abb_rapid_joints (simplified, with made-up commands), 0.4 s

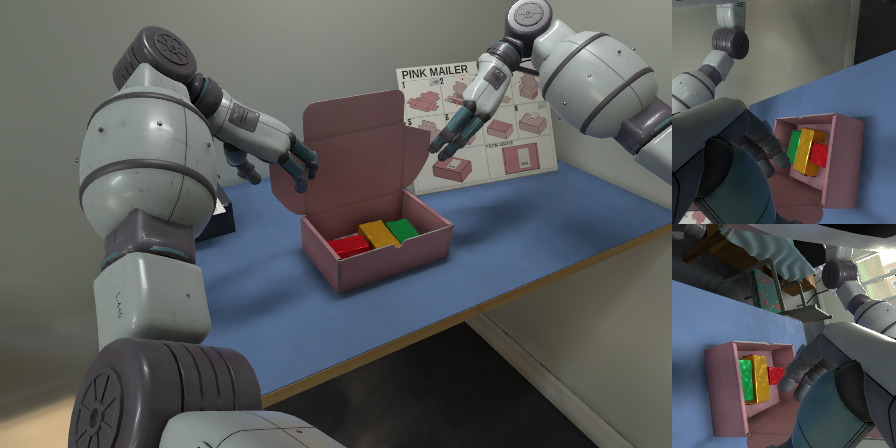R joints 98 30 -30 62 95 -103 -112, 893 -236 188, 40 34 -85, -63 78 2, 63, tips 22 16 153, 30 99 155, 6 99 155. L joints 99 22 -33 61 92 -100 -109, 907 118 189, 39 -36 -85, 66 75 -2, 61, tips 21 -17 153, 30 -99 155, 6 -99 154. Torso joints 361. Base. Camera 252 357 541, 74 -40 -54, -47 -88 0
T_ROB_R: MoveAbsJ [97.8,30.0,-30.5,62.0,94.9,-102.9,-112.1], v10, fine, tool0;
T_ROB_R: g_MoveTo 63.1;
T_ROB_R: Set_thumb [21.8,15.8,153.3];
T_ROB_R: Set_index [29.6,99.3,154.5];
T_ROB_R: Set_middle [5.7,99.3,154.7];
T_ROB_L: MoveAbsJ [99.3,21.5,-32.5,61.2,91.6,-99.9,-109.3], v10, fine, tool0;
T_ROB_L: g_MoveTo 61.4;
T_ROB_L: Set_thumb [21.2,-17.1,153.3];
T_ROB_L: Set_index [29.9,-99.1,154.5];
T_ROB_L: Set_middle [5.9,-98.8,154.3];
Set_torso [361.3];
Set_base [0.0,0.0,0.0];

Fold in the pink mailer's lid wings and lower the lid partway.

T_ROB_R: MoveAbsJ [102.6,23.5,-32.1,50.9,92.8,-103.3,-120.7], v200, fine, tool0;
T_ROB_R: g_MoveTo 62.9;
T_ROB_R: Set_thumb [21.8,16.2,153.3];
T_ROB_R: Set_index [29.6,99.0,154.5];
T_ROB_R: Set_middle [5.7,99.4,154.6];
T_ROB_L: MoveAbsJ [104.2,14.9,-34.0,48.5,89.8,-99.8,-119.2], v200, fine, tool0;
T_ROB_L: Set_thumb [21.3,-17.1,153.3];
T_ROB_L: Set_index [29.9,-99.1,154.6];
T_ROB_L: Set_middle [5.9,-99.5,154.4];
Set_base [0.0,0.2,0.0];
